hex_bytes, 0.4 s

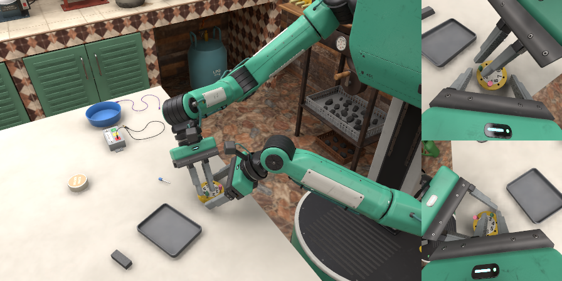R -43 645 617, 26 79 -55, -90 0 -43, 21. L -22 668 634, -73 68 13, 18 0 98, 88. Camera 686, -3 62 78, 100 5 0

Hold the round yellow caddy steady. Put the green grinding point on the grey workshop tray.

7F97FA845800800800CF27FC7FA80280080080045D
